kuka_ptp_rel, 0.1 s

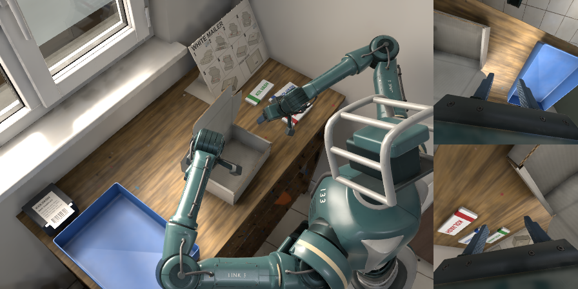R joints 122 49 -122 125 -105 73 -76, 456 -214 101, 45 -12 -88, 42 90 9, 76. L joints 109 48 -80 111 101 -105 73, 423 198 227, 18 3 -98, -16 99 1, 50. Torso joints 263. Base. Camera 16 599 1185, 38 -45 -81, -76 -65 0

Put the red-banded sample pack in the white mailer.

R: PTP_REL {A1 -0.02, A2 1.10, A3 -0.13, A4 -0.50, A5 0.93, A6 1.08, A7 1.93}
L: PTP_REL {A1 -0.01, A2 -0.05, A3 0.00, A4 -0.04, A5 -0.01, A6 -0.01, A7 0.01}
